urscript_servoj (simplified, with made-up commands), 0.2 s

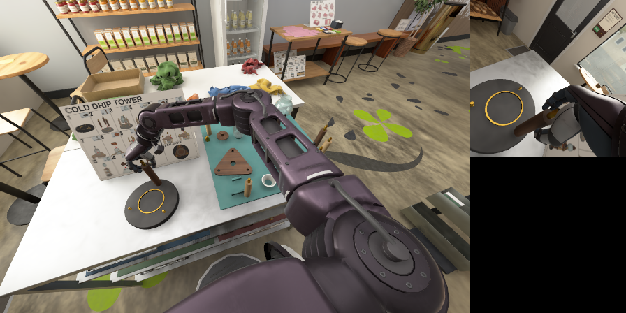R joints 87 15 -98 76 104 -47 -25, 530 91 959, 0 0 -100, 18 98 0, 32, tips 13 17 104, 20 62 105, 5 61 105, -8 33 54, -18 33 47. Torso joints 688. Base. Head -28 52. Camera 119 -37 1403, 55 -29 -78, -46 -89 0
servoj([1.5181, 0.2682, -1.7067, 1.3319, 1.8199, -0.8143, -0.4435])
rq_move(154)
set_thumb([0.013, 0.017, 0.104])
set_index([0.020, 0.062, 0.105])
set_middle([0.005, 0.061, 0.105])
set_ring([-0.008, 0.033, 0.054])
set_little([-0.018, 0.033, 0.047])
set_torso([0.688])
set_base([0.000, 0.000, 0.0000])
set_head([-0.4811, 0.9002])

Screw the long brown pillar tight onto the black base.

servoj([1.4394, 0.1617, -1.5627, 1.0582, 2.0010, -1.1188, -1.0257])
rq_move(158)
set_thumb([0.013, 0.020, 0.104])
set_index([0.020, 0.060, 0.105])
set_middle([0.005, 0.059, 0.105])
set_ring([-0.009, 0.034, 0.055])
set_little([-0.018, 0.032, 0.050])
set_base([0.000, 0.000, 0.0001])
